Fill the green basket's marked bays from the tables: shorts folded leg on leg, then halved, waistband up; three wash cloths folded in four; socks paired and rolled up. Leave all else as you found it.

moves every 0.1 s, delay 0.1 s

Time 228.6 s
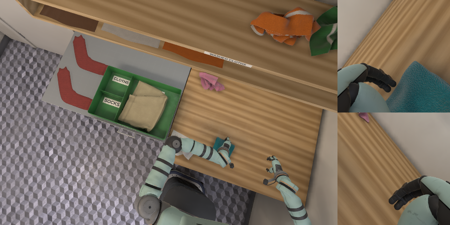C577 R636786238500600500525500597044t513511604i518567605m504568605e652750145 L583816266500600500447500415071t512504603i517421605m504421605e501751265

L499499500t500496501
Lt500496501
Lt500496500
Lt500496500
hold
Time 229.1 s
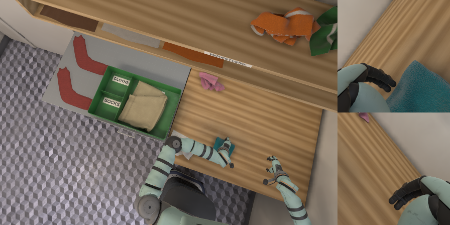C577 R636786238500600500525500597044t513511604i518567605m504568605e652750145 L584816266500600500447500415067t513501604i517421605m504421605e501751265

hold
L493489498500502500500e495491503
L488480497500505500500t500499501e488484507
L485476497500507500500t500500501
L484474496500507500500t500502500
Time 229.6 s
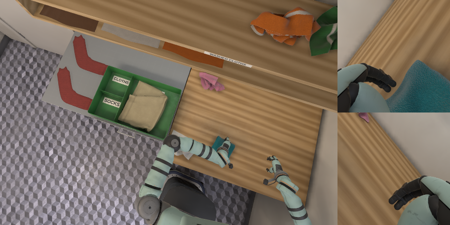C577 R636786239500600500525500597044t513511604i518567605m504568605e652750145 L581812265500600500444500417064t513498604i517421605m504421605e498748266

L484472496500507500500
L484473496500507500500
L485475496500507500500
L487478496500506500500
L492487498
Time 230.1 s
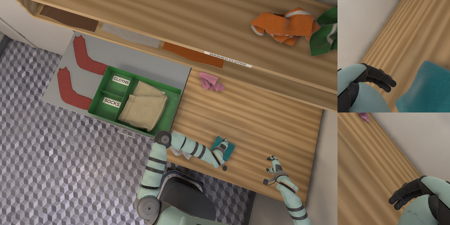C577 R636786238500600500525500597044t513511604i518567605m504568605e652750145 L573798263500600501433501426066t513500604i517421605m504421605e488739270

L497495499
hold
hold
R494499500500495500500t500503500i500497500m500497500 L496498500500503500500t500497500i500502500m500503500
R488499500499490500500t500505500m500498500 L494497501500505500500t500495500i500505500m500505500
